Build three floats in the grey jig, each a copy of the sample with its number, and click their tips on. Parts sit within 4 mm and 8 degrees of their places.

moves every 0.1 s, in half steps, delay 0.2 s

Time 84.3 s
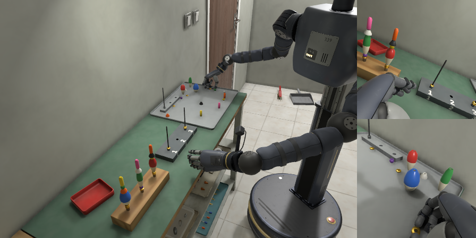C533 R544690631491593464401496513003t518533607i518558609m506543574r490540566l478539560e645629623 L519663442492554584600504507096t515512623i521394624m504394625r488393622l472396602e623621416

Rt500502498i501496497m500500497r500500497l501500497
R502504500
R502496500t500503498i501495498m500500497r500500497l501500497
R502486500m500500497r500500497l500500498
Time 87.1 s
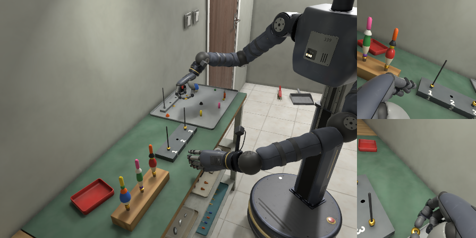C533 R500656534503593463401497484003t518533607i518558609m507544565r490542558l478541553e583634606 L519663442492554584600504507096t515512623i521394624m504394625r488393622l472396602e623621415

R457478406498494500500
R457478408498492500500
R459478408500492502500
R459478408500492502500
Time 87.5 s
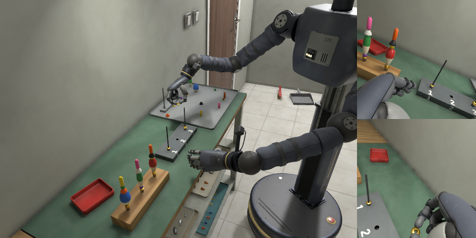C533 R491651513506593463403497478003t518533607i518558609m507544565r490542558l478541553e569633587 L519663442492554584600504507096t515512623i521394624m504394625r488393622l472396602e623621415

R459480408500494500500
R461484407500494500500
R470492412498494502500
R480504422498496502500
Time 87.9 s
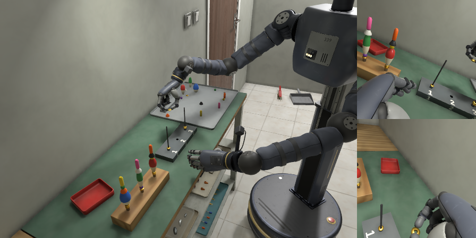C533 R482647492508593464404498472003t518533607i518558609m507544565r490542558l478541553e559627567 L519663442492554584600504507096t515512623i521394624m504394625r488393622l472396602e623621415

R494514442
R503518463
R503514483
R501506496t500501498i501497498m500500501l500499500
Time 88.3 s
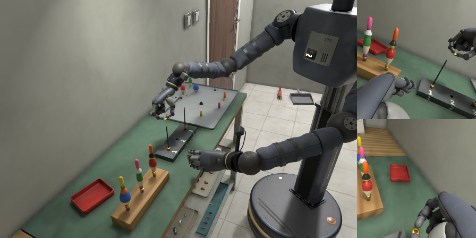C533 R479649479509593463405497470003t518533607i518558609m507544565r490542558l478541553e557625556 L519663442492554584600504507096t515512623i521394624m504394625r488393622l472396602e623621416

Rm500500502r500500501l501499501
Rm500500503
Rt499501499r500499502l500500502
R503500495
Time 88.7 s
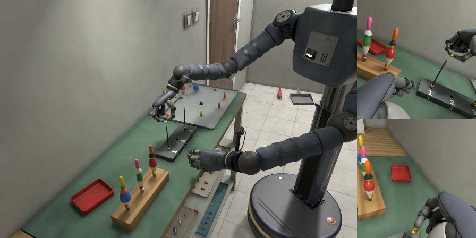C533 R479650478508593463405497470004t518532606i519558608m507544567r490542559l479540553e558625555 L519663442492554584600504507096t515512623i521394624m504394625r488393622l472396602e623621416

R504500489
R505504485
R503506485
R502508489
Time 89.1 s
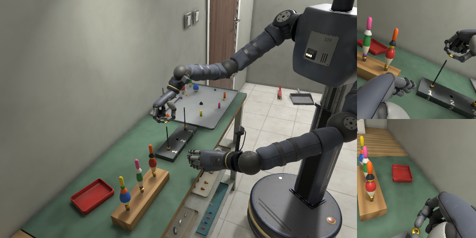C533 R480650476508593463405497470004t518532606i519558608m507544568r490541560l478541555e558625554 L519663442492554584600504507096t515512623i521394624m504394625r488393622l472396602e623621416

R501510496
R502512500
R502512500
R500512500
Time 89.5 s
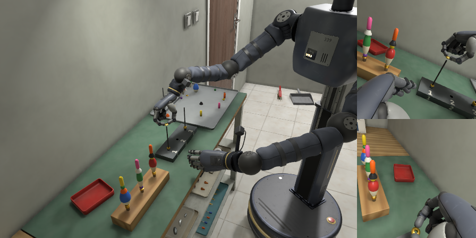C533 R481653475508593463405497470004t518532606i519558608m507544568r490541560l478541555e558626553 L519663442492554584600504507096t515512623i521394624m504394625r488393622l472396602e623621416

R500514500
R500520500
R500528500
R502540500
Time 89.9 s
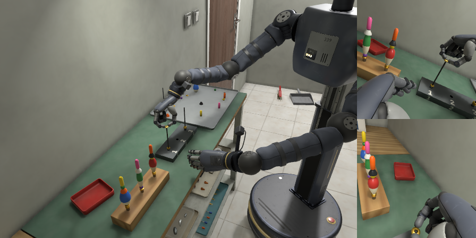C533 R480656474508593463405497470004t518532606i519558608m507544568r490541560l478541555e559626553 L519663442492554584600504507096t515512623i521394624m504394625r488393622l472396602e623621416

R502550500
R500558502
R500562502
R500564500
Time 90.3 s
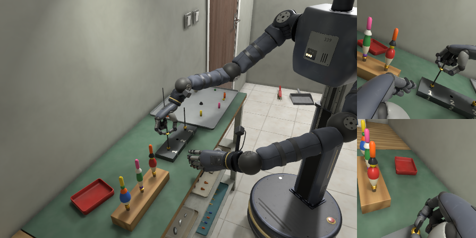C533 R481667475508593463405497470004t518532606i519558608m507544568r490541560l478541555e561629552 L519663442492554584600504507096t515512623i521394624m504394625r488393622l472396602e623621416

R500560500
R500546500
R502530500
R502512500
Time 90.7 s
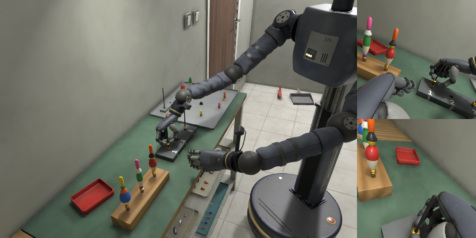C533 R481680475508593463405497470004t518532606i519558608m507544568r490541560l478541555e563630549 L519663442492554584600504507096t515512623i521394624m504394625r488393622l472396602e623621416

hold
hold
hold
Rt500501500i500497499
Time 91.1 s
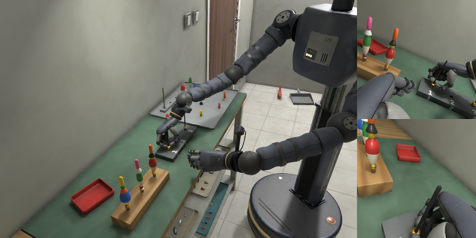C533 R481681475508593463405497470004t518532606i519558608m507544568r490541560l478541555e563631549 L519663442492554584600504507096t515512623i521394624m504394625r488393622l472396602e623621416

R500500500i500499500
Rt500499500i500501500
R500500500t500497500i500502500
Rt500496500i500504499
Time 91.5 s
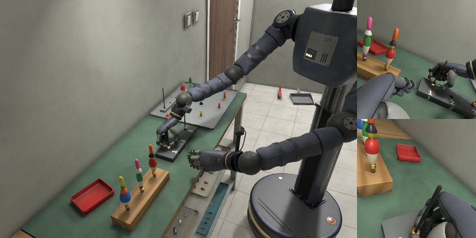C533 R481681475508593463405497470004t518532607i519558609m507544568r490541560l478541555e563631549 L519663442492554584600504507096t515512623i521394624m504394625r488393622l472396602e623621416

Rt500496500i499508500m500499503r500500502l500500502
Rt500498500i499506500m500499505
Rr500500503
R500496502m500500503l500500502
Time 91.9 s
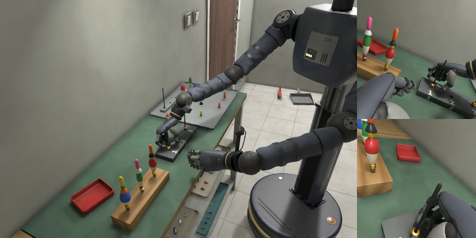C533 R481681475508593463405497470012t518528607i518565608m507543571r490541562l478541556e563631549 L519663442492554584600504507096t515512623i521394624m504394625r488393622l472396602e623621416

R499480506r500500502
R497462515r500500502
R496448521500498500500m500500501r500499502l501499502
R495440527
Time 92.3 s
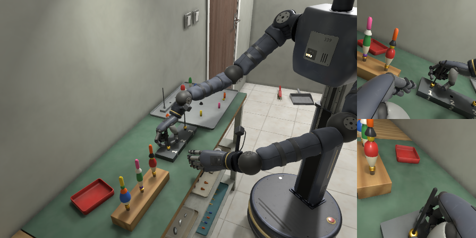C533 R480677476508593463405496470012t518528607i518566608m507543573r490541565l478541558e563631551 L519663442492554584600504507096t515512623i521394624m504394625r488393622l472396602e623621416

R496438535502494500500l501499501
R499442549504490501500e485488550
R503456571507484503500
R505474593507480505500
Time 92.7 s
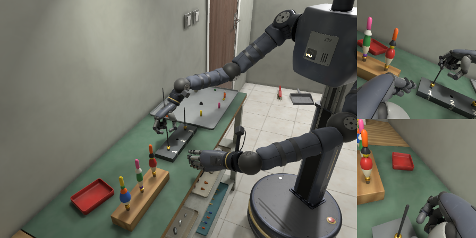C533 R479664484509593465406496466012t518528607i518566608m507543574r490540566l479539560e561629560 L519663442492554584600504507096t515512623i521394624m504394625r488393622l472396602e623621416

R506486603507478505500
R507490604507478505500
R504490603507478505500
R504492603507478505500
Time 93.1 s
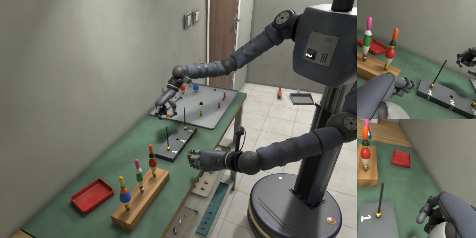C533 R481660506510595472413495452012t518528607i518566608m507543574r490540566l479539560e561628577 L519663442492554584600504507096t515512623i521394624m504394625r488393622l472396602e623621415

R506492603507480505500
R506492603507480505500
R506492603507478505500
R504492603507478505500
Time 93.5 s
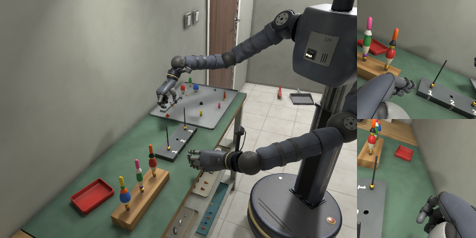C533 R482658529509597479422494438012t518528607i518566608m507543574r490540566l479539560e564625593 L519663442492554584600504507096t515512623i521394624m504394625r488393622l472396602e623621415

R504492603507480505500
R506494603507480505500
R506492603507480505500
R506494603507480505500
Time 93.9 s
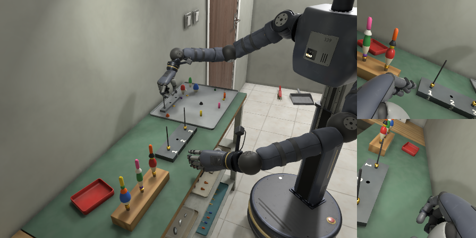C533 R483656553508599485433494426012t518528607i518566608m507543574r490540566l479539560e568620604 L519663442492554584600504507096t515512623i521394624m504394625r488393622l472396602e623621415

R506500601507480505500
R505512597507480505500
R505544572507484505500
R504576544505490503500
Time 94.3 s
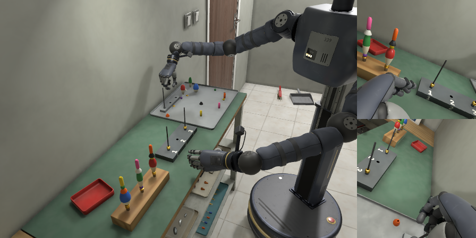C533 R484657575505599491446496416012t518528607i518566608m507543574r490540566l479539560e570615611 L519663442492554584600504507096t515512623i521394624m504394625r488393622l472396602e623621415

R501592518
R500588502
R502570498
R502548498
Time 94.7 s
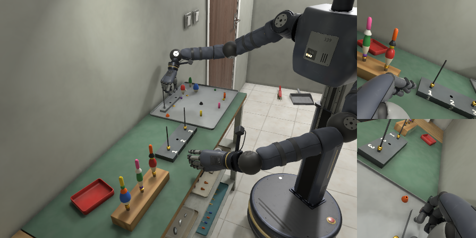C533 R485675581504600493450496414012t518528607i518566608m507543574r490540566l479539560e570620607 L519663442492554584600504507096t515512623i521394624m504394625r488393622l472396602e623621415

R502524498
hold
hold
hold
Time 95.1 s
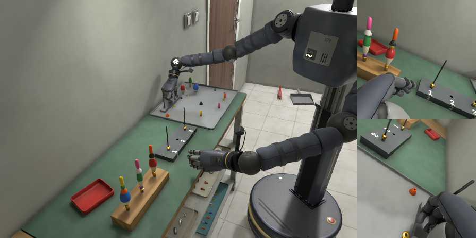C533 R485682581504600493449497414012t518528607i518566608m507543574r490540566l479539560e570622604 L519663442492554584600504507096t515512623i521394624m504394625r488393622l472396602e623621415

hold
R500512500
R502526500
R504532497
R502532498
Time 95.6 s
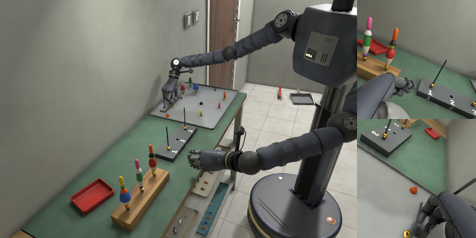C533 R485685581504600494449497414012t518528607i518566608m507543574r490540566l479539560e569623603 L519663442492554584600504507096t515512623i521394624m504394625r488393622l472396602e623621415

R502528498
R500520500
R500510500
Ri500500499
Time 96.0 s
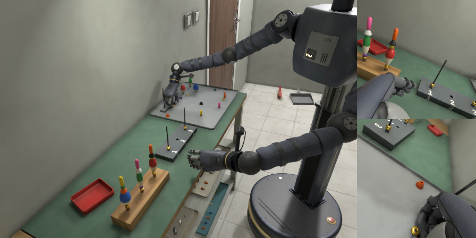C533 R485691581504600493449497414012t518528606i518566608m507543574r490540566l479539560e568624600 L519663442492554584600504507096t515512623i521394624m504394625r488393622l472396602e623621415

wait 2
Rt499504500i500496500
Rt500505500
Ri501495500
Ri500495500
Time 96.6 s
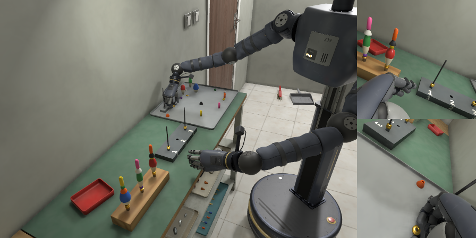C533 R485691581504600494449497414010t517529606i518564608m507543574r490540566l479539560e568624600 L519663442492554584600504507096t515512623i521394624m504394625r488393622l472396602e623621415

Ri501495500
Rt500502500i501495500
Rt500501500i500499500
Rt500501499i500498499m500500499r500500499l500500499
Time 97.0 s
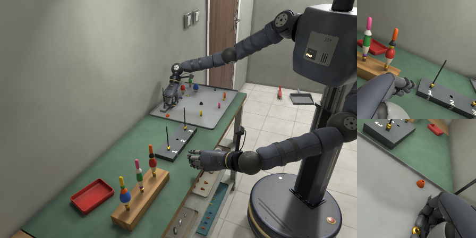C533 R485691581504600494449497414004t518532606i518559608m507543574r490540566l479539560e568624600 L519663442492554584600504507096t515512623i521394624m504394625r488393622l472396602e623621415

Rt500503498i500497498m500500497r500500497l500500497
R502494498
R500484498t500504499i501496498m500500497r500500497l501500497
R498472500t500503499m500500497r500500497
R500460500i501495498m500500497l500500498
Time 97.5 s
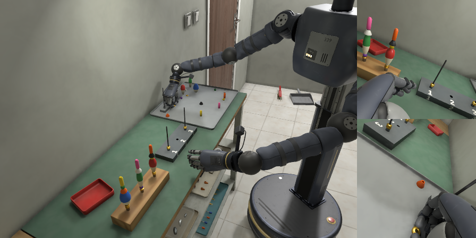C533 R486690580504600494449497414003t518533606i518558608m507543571r491540563l479539557e569624601 L519663442492554584600504507096t515512623i521394624m504394625r488393622l472396602e623621415

R500438502i500496499m500500497r500500497l500500498
R499418504t500502498i500497499m500500497r499501498l500501498e504472536
R497402505m500501499l500501499
R498398498500502498500r499502500l500501500
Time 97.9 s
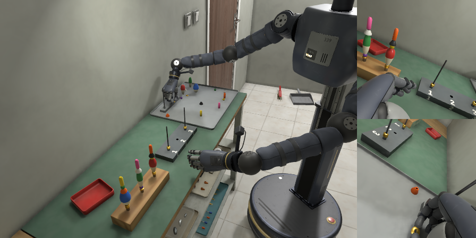C533 R485679581504600494449497414003t518533607i518557608m507544567r491540560l479539554e570620607 L519663442492554584600504507096t515512623i521394624m504394625r488393622l472396602e623621415

R501408471497504496500m500500501r500501501l500500501
R506422442495508497500
R509448417495512495500
R513470404495514495500
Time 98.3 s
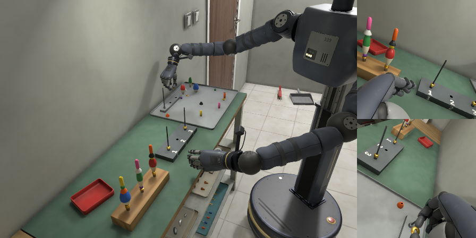C533 R485658577505600493447496415003t518533607i518558608m507544567r490541560l478540554e570615612 L519663442492554584600504507096t515512623i521394624m504394625r488393622l472396602e623621416

R516480398495514495500
R516484396495512493500
R514482398495512493500
R514482398495514495500
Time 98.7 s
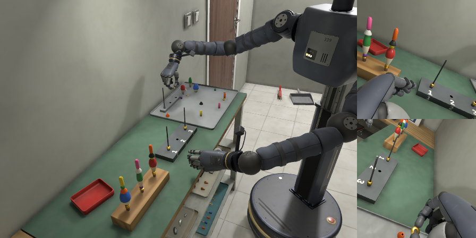C533 R488651555508599489439496421003t518533607i518558608m507544567r490541560l478540554e569618608 L519663442492554584600504507096t515512623i521394624m504394625r488393622l472396602e623621416

R516482398495514495500
R518484399493514495500
R520494409495512495500
R524506420497508496500
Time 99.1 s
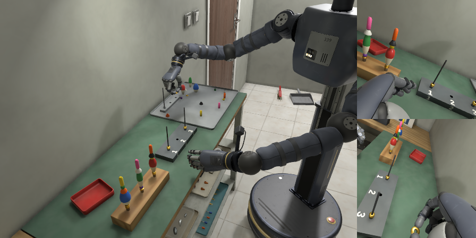C533 R492647532512598484431496428003t518533607i518558608m507544567r490541560l478540554e565622599 L519663442492554584600504507096t515512623i521394624m504394625r488393622l472396602e623621416

R524514443498504498500
R520518466498502500500
R511512484
hold
